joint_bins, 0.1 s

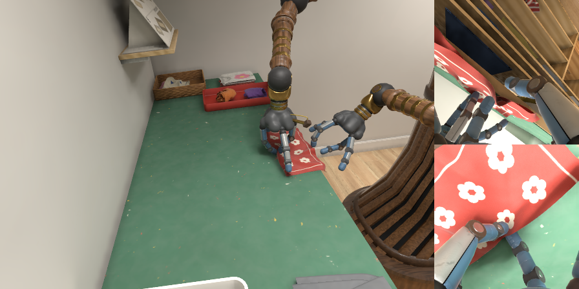R joints 17 68 -114 81 69 -64 72, 636 10 22, 2 0 -100, 100 3 2, 0, tips 0 -9 178, 141 0 160, 1 10 177, -140 0 160. L joints 63 29 -144 109 -28 -82 90, 456 2 -6, 71 2 -71, -71 -1 -71, 35, tips 0 10 179, 139 0 161, 0 -45 179, -140 0 160. Torso joints 481. Base. Camera 867 926 644, 0 -85 -52, -99 7 -10

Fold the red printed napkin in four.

128 128 128 128 128 128 128 0 128 128 128 128 128 128 128 128 128 128 128 128 128 128 128 126 125 130 130 45 128 128 128 128 128 128 128 128 128 128 128 128 128 128 128 128
